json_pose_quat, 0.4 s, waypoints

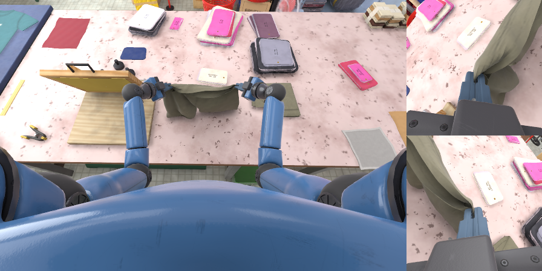R 648 -175 326, 65 46 -60, 76 -40 52, 3. L 648 173 325, 66 -45 -60, -75 -40 -52, 4. Base. Head 0 66. Camera 90 0 984, 41 0 -91, 0 -100 0
{"right": {"position": [0.648, -0.175, 0.326], "rotation": [0.021, 0.706, 0.549, 0.447], "gripper": 0.003}, "left": {"position": [0.648, 0.173, 0.325], "rotation": [0.024, -0.709, 0.547, -0.445], "gripper": 0.004}, "base": [0.000, 0.000, 0.000], "head": [0.001, 1.152]}

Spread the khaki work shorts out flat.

{"right": {"position": [0.586, -0.175, 0.273], "rotation": [0.003, 0.706, 0.578, 0.409], "gripper": 0.002}, "left": {"position": [0.586, 0.173, 0.272], "rotation": [0.006, -0.708, 0.576, -0.408], "gripper": 0.005}}
